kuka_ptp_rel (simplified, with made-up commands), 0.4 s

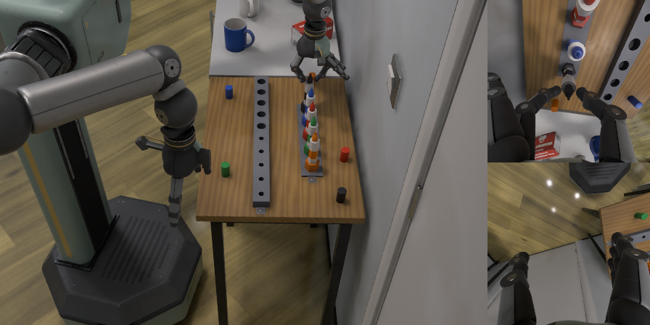R joints 139 57 -128 127 -79 23 64, 418 -300 261, 0 0 -100, 0 100 0, 126, tips 0 -75 145, 23 74 147, 0 74 147, -23 74 147. L joints 105 42 -117 87 -74 12 154, 580 305 134, 0 0 -100, -94 -34 0, 24, tips 0 21 145, 23 -102 130, 0 -20 147, -23 -100 131. Torso joints 693. Base. Camera 734 -1008 1156, -18 66 -73, 97 25 -1

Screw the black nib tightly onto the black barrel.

L: PTP_REL {A1 -0.05, A2 -0.02, A3 0.28, A4 0.00, A5 -0.31, A6 -0.07, A7 2.77}
L: GRIP(21.5)
L: SET_thumb({thumb_x 0.0, thumb_y -2.2, thumb_z 0.1})
L: SET_middle({middle_x 0.0, middle_y 2.4, middle_z 0.0})
